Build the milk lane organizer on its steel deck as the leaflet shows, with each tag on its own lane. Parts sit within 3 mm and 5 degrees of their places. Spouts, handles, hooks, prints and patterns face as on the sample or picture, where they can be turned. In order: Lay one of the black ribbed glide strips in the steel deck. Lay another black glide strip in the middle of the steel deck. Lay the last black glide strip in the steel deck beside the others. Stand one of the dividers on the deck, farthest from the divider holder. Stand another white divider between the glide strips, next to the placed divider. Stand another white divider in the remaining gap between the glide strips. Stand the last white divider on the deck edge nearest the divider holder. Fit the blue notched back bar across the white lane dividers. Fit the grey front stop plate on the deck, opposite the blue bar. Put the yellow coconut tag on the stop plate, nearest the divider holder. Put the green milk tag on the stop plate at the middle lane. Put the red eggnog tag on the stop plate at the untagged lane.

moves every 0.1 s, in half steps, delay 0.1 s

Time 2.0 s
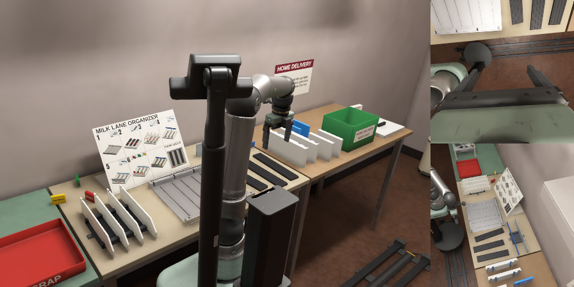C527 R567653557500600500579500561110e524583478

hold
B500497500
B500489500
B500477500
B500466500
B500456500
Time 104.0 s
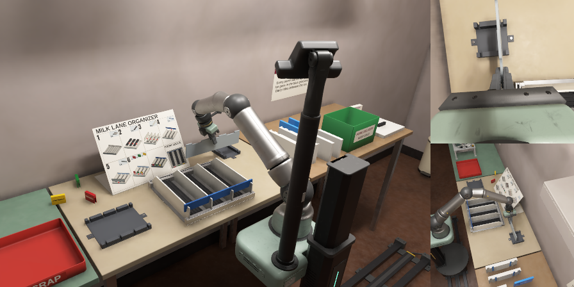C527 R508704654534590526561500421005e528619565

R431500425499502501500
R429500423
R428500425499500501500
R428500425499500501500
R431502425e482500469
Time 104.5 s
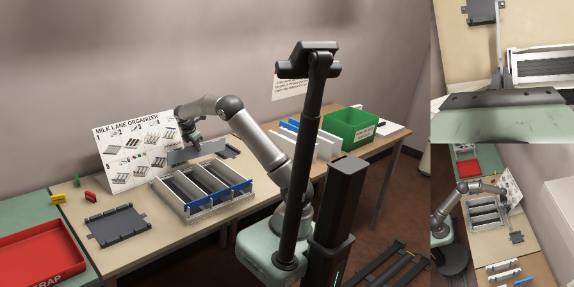C527 R488704633533591525560500420005e521616553

R434504427499502501500e482502472
R438506434
R446508444499500501500
R459512456
R474512473
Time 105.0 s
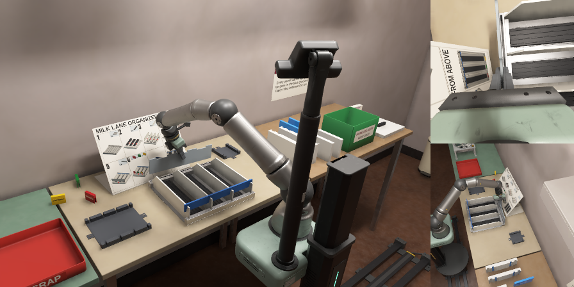C527 R471706615532592524560500420005e515618545

R487510485
R493508493
hold
R500500500
hold
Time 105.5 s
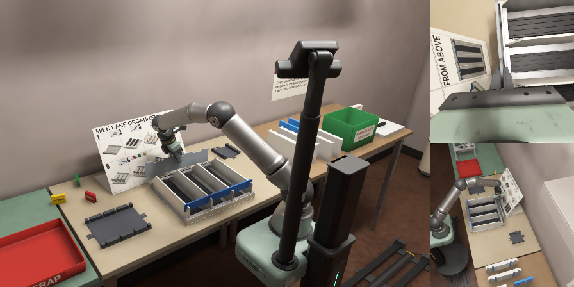C527 R468708612532592524560500420005e513619543

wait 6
R500502500
R501506501
R501508501
R501510501
R501510501
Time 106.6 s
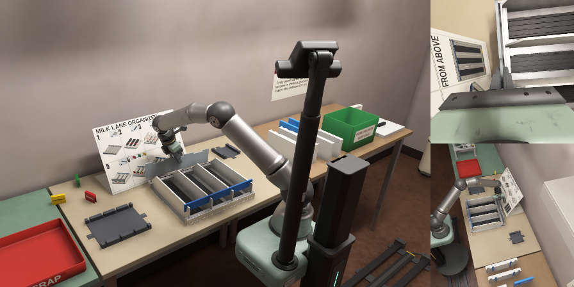C527 R469709612532592524560500420005e512620543

R504506501
R509502503
R510502504
R510502504
R510502501
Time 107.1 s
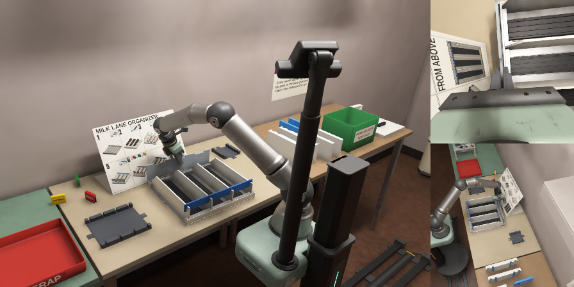C527 R470711613532591525560500420005e512620543

R510502501
R507504504
R504504504
R503506506499502499500
R503508506
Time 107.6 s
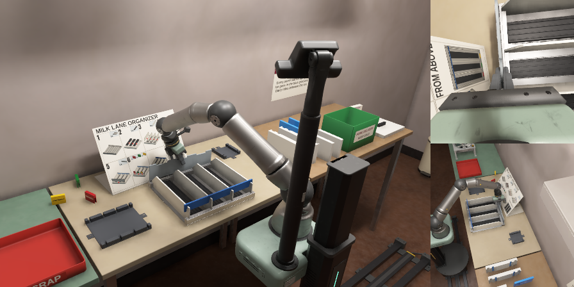C527 R472712614532592524560501420005e513619544

R504508504
R504506501
R503506503
R501508501501500499500
R500510500503500497500
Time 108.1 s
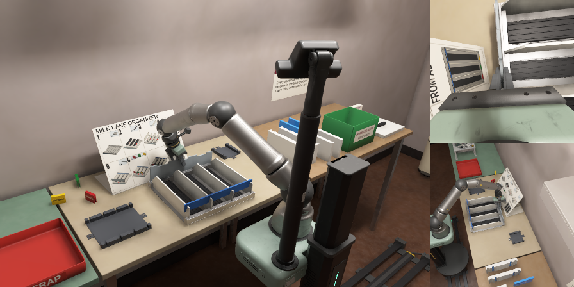C527 R473714615532592523559500419005e513620545

R500510500
R500510500501500499500
R500510500503500497500
R499510499
R499508499501500499500
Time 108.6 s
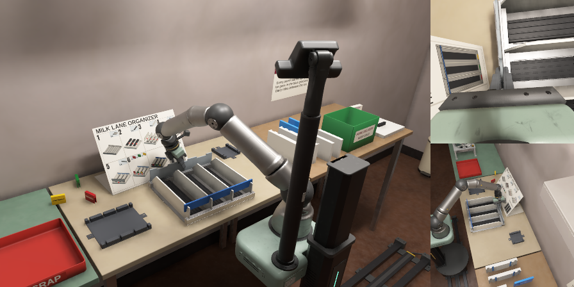C527 R473716614534591525559500419005e511622544

R499506499501500499500
R499506499
hold
hold
R500500500500500500500
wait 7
R500500500500500500535
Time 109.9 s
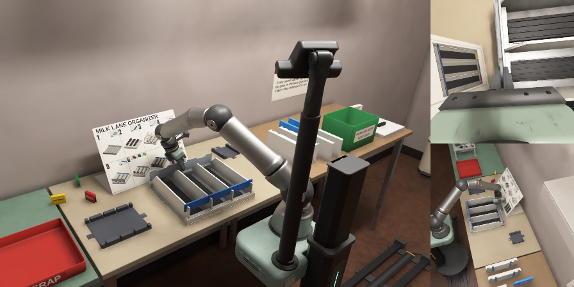C527 R473718614535590526559500419005e510623544

hold
hold
hold
hold
R500496500
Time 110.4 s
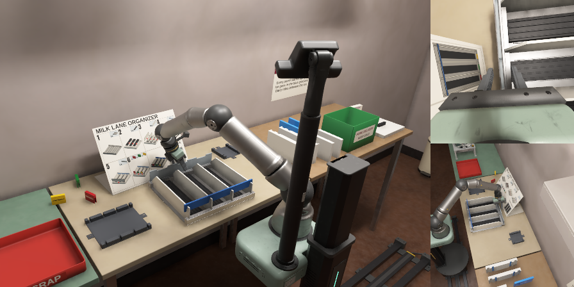C527 R473718614535590526559500419040e510623544

R499492499
R499476499501500499500
R500458500
R500448500
R501450501
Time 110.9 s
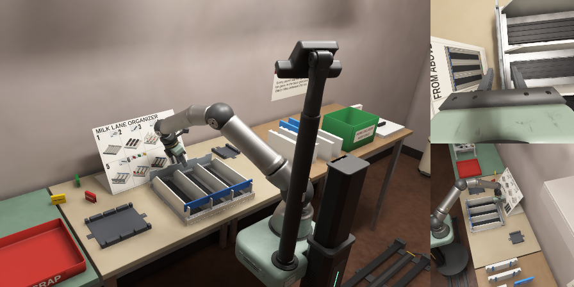C527 R473711614536590527559500419040e511621543

R500460500
R500474500
R500486500
hold
hold
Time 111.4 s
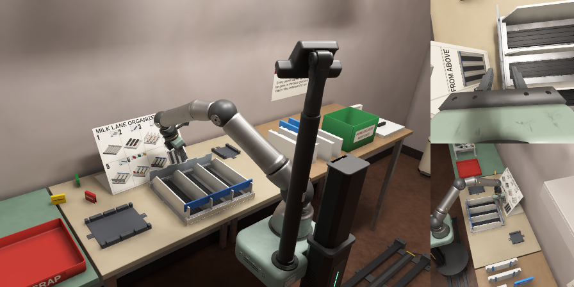C527 R473703614536590526559500419040e514617542

hold
hold
B500505500
B500515500
B500525500
B500535500
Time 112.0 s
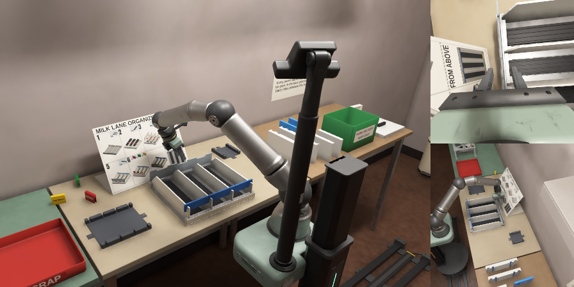C527 R470703612536590526559500419040e512617540

B500543500
B500551500
B500557501
B500562501
B500565500
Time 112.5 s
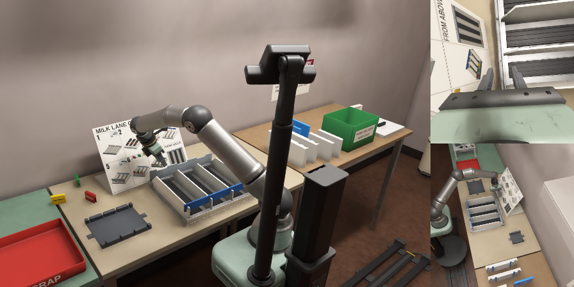C527 R448703595536590526559500420040e492617525

B500566500
B500566500
B500565500
B500561500
B500556501
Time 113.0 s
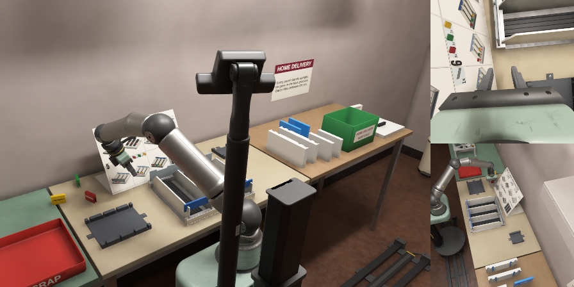C527 R419703572536590527559500420040e463617502

B500550501
B500543500
B500535500
B501525500
B501515500
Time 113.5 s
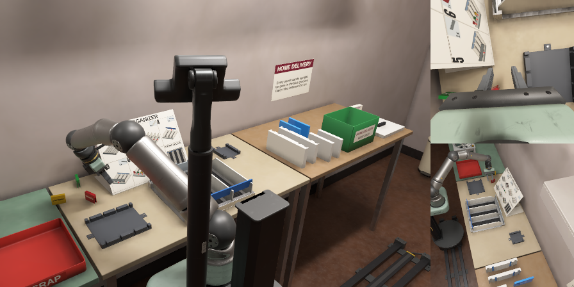C527 R401703558536590527559500420040e442617486

hold
hold
hold
hold
hold
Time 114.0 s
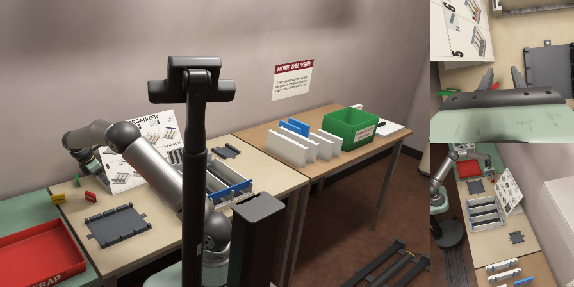C527 R398703556536590527559500420040e439617484

hold
R489500498499500501500
R474500498496502504500
R453502495492506512500
R433504492488508519500
R423504491485510522500
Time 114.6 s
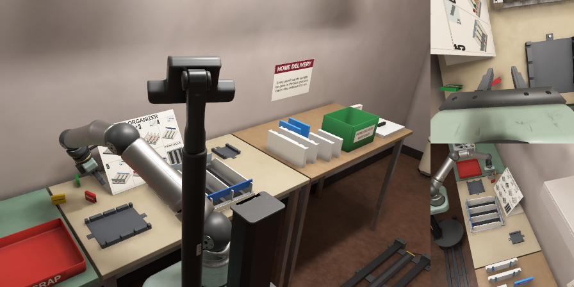C527 R392703556532592523558500418040e438620486

R420502491482510525500
R422502490483510527500
R425502490484512529500
R425504490484512529500
R423506491484510529500
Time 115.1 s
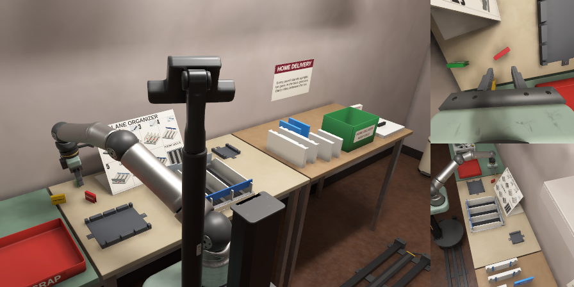C527 R371704553511599506549500413040e435630495

R425512493485510527500
R428518493488510527500
R439526492489510523500
R455530496492506517500
R474528498496504510500
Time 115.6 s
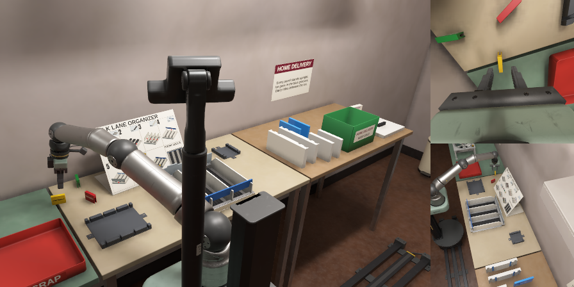C527 R351708551486599494540500408040e433642502

R489518500499502507500
R496508499
hold
hold
hold
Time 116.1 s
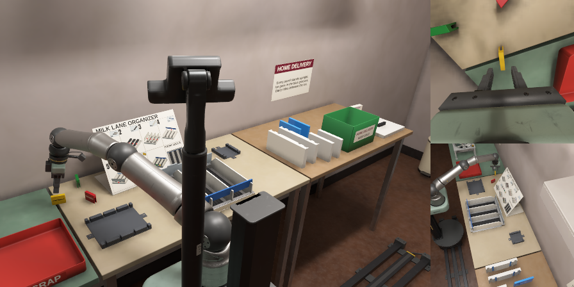C527 R348712551481598492539500408040e432645503

R501510499
R501520499
R500534500
R500544500
R501544501
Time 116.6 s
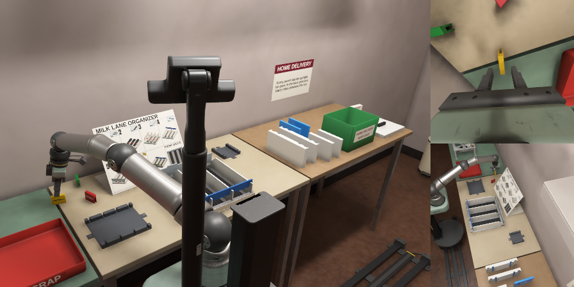C527 R348718550481598492539500408040e432645503

R500536500
R500524500
R500514500
R500506500
hold
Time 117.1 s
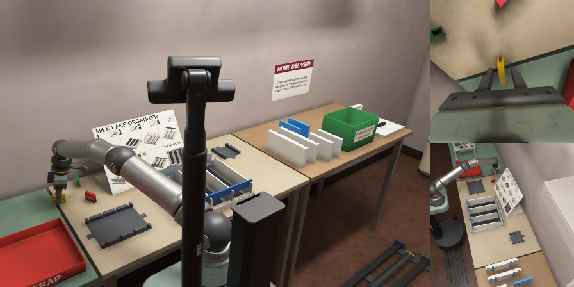C527 R348725550481598492539500408040e431648504

hold
R500500500501500499460
hold
hold
hold
hold
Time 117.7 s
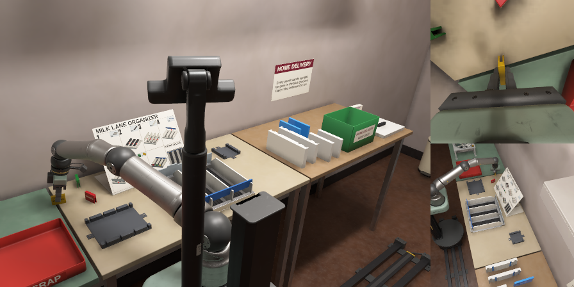C527 R348725550481598493539500408012e431649503

R500490500
R501478501
R506456503
R511438505499500501500
R529424513499498501500
R546420521499496501500
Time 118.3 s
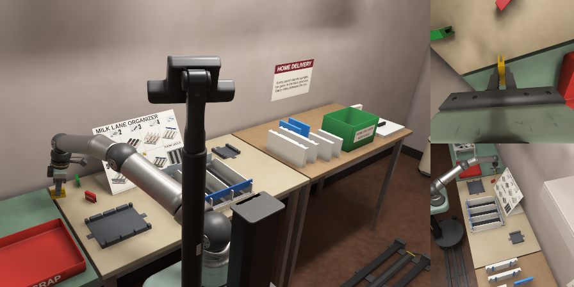C527 R349716551481598492539500408012e433644503

R563426529499494501500
R576442536499494501500
R583456540499494501500
R588468541499494501500
R592476542499494501500
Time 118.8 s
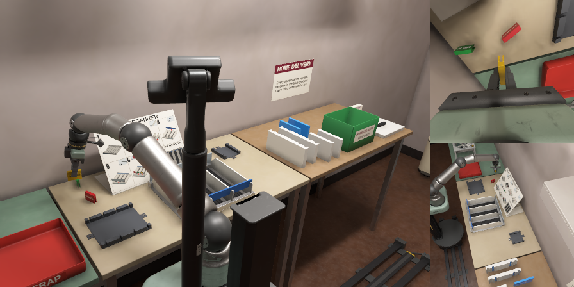C527 R367699559479597491543501410012e445625505

R593482544499494501500
R593488544497494500500
R593494544497492500500
R593498544499492501500
R593498544499494501500
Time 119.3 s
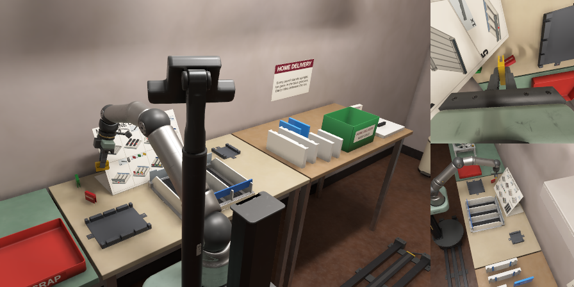C527 R393694571479597488549500413012e460615509

R593500544499494501500
R595502545497494503500
R593504544497494503500
R593506544499494501500
R593510544500494500500
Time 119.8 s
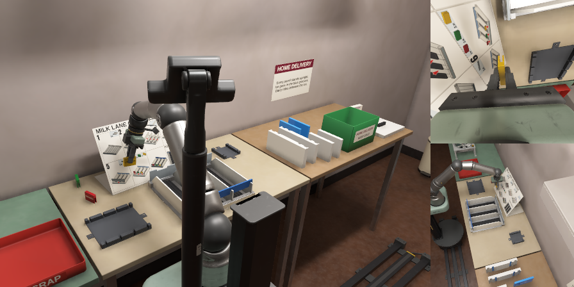C527 R419694583477596485554500416012e472612515

R593512544499494501500
R588518541499496501500
R576522536499496501500
R555526526
R537528519
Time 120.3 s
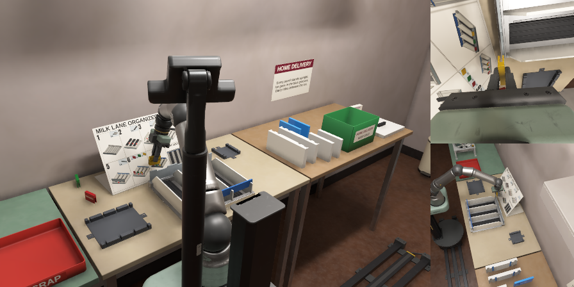C527 R443699594476595482558500419012e483614522

R520524508
R509518503
R501508501500498500500
hold
R500500500
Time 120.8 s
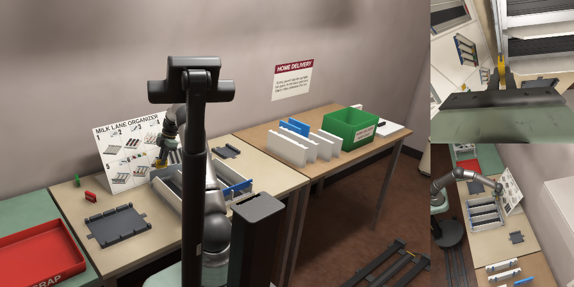C527 R449704597476595482559500419012e485617525

hold
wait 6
R500502500501500499500
R500504500504500496500
R500506500504500496500
R497506500504500496500
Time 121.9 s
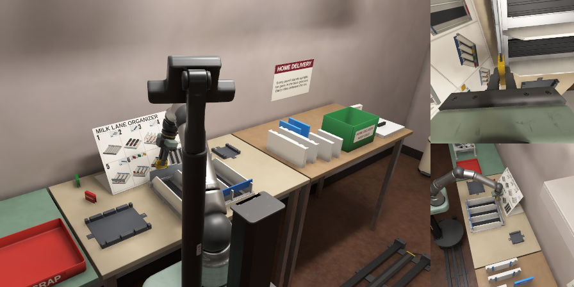C527 R449705597478596483559500420012e484616525

R500506500
R500508500
R501510501
R500512500
R500510500
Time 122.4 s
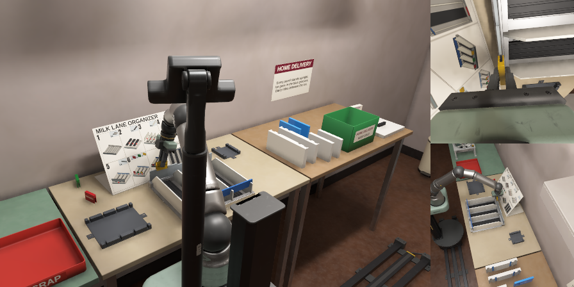C527 R449707597480597485559500420012e483617524

R500510500
R500512500
R500512500
R500510500
R500508500
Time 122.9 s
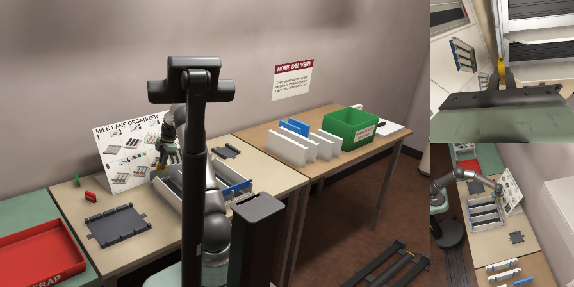C527 R449710597480597485559500420012e483618525

R501506501
R504506504
R504506504503500497500
R501506501504500496500
R501506499504500493500
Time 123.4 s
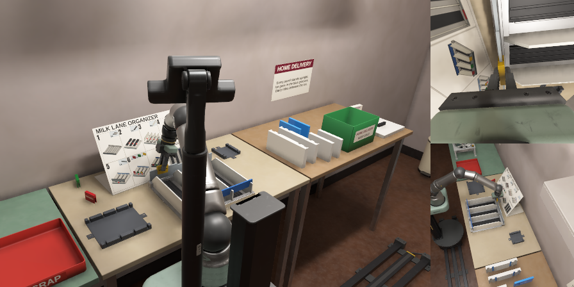C527 R449712597480597486559500420012e482618526

R500506500504500493500
R499504499505500494500
R499504499505500494500
hold
R500506500500500497500
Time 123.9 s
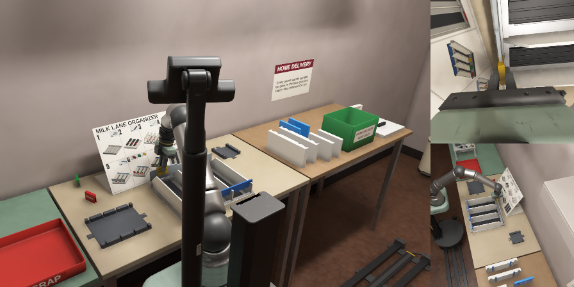C527 R449713597486599490559500420012e480617524

hold
hold
R500500500500500500500
hold
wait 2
R500500500500500500528
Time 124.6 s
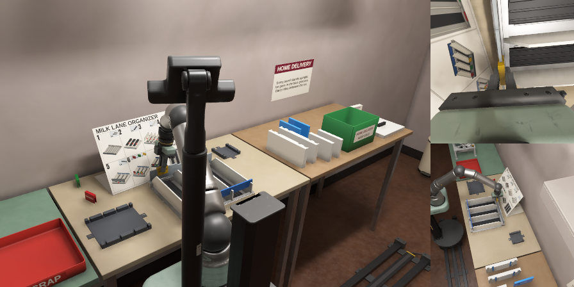C527 R449713597487599490559500420012e479617524

hold
R499500501
hold
R500498500
R500492500
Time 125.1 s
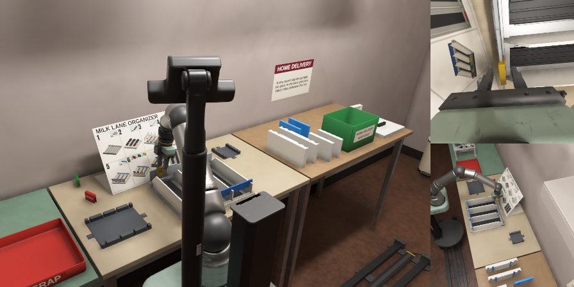C527 R449713597487599490559500420040e479618524

R500478500
R500452500501498499500
R493430496503496497500
R471416487504488496500
R450420475505478491500
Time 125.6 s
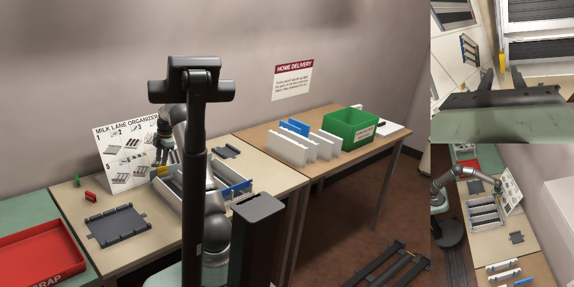C527 R448701597489599491562500421040e480614521

R430438467508472491500
R415456462511470491500
R408472458512468490500
R405482458514464488500
R405492458515462490500
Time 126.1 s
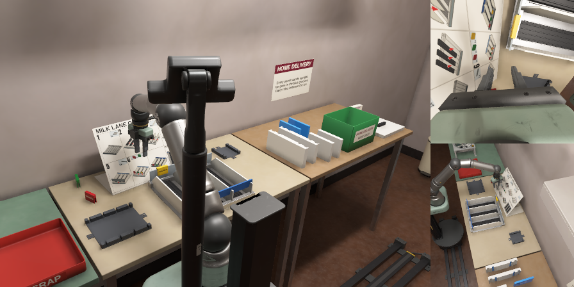C527 R426687587499600499581500442040e471609511

R404498459517462491500
R404498459518460492500
R400500461517458494500
R397500464518458495500
R397500472520460496500
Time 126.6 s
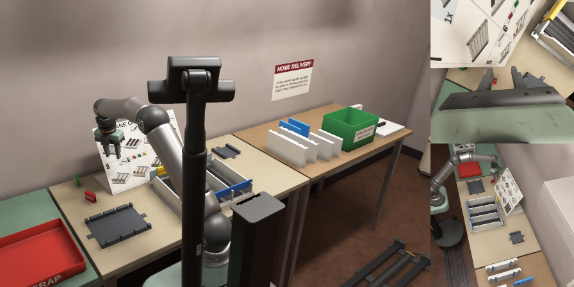C527 R402686577504599514596500473040e458610502

R393498482520460499500
R391500499520460499500
R393500523520462502500
R401506542519462504500
R417528557517464505500
